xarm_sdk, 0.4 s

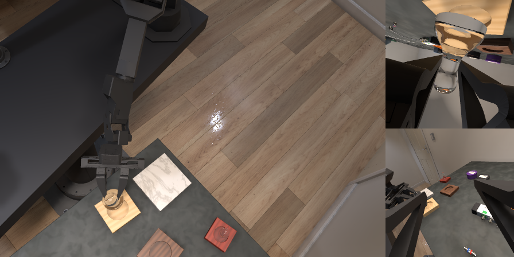R 312 -390 215, 75 65 -11, 66 -76 -1, 66. L 353 -114 87, 54 -73 -43, 80 59 -1, 22. Camera 502 -202 889, -11 42 -90, 80 57 16
right.set_servo_cartesian([312.4, -389.9, 215.4, -175.8, -83.6, 36.8])
right.set_gripper_position(850)
left.set_servo_cartesian([352.6, -113.8, 86.7, -179.3, 64.7, 127.1])
left.set_gripper_position(280)

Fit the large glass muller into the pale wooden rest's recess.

right.set_servo_cartesian([312.4, -389.8, 215.3, -175.3, -83.6, 36.2])
left.set_servo_cartesian([356.3, -115.1, 79.6, -180.7, 65.1, 125.8])
left.set_gripper_position(151)
